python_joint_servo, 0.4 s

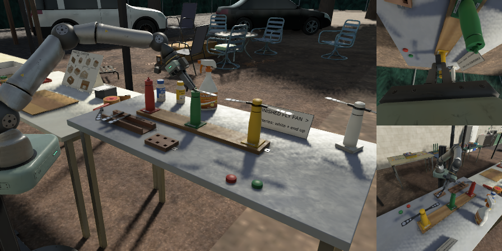R joints -60 48 -59 72 13 47 37, 704 224 227, 59 -30 -75, 36 93 -8, 10. Torso joints 501. Base. Camera 684 -920 566, 1 91 -41, 100 -1 0
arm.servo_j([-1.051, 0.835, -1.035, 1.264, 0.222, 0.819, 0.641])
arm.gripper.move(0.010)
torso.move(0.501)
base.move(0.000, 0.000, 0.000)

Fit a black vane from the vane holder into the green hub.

arm.servo_j([-0.972, 1.087, -1.140, 0.831, 0.221, 1.095, 1.016])
arm.gripper.move(0.007)
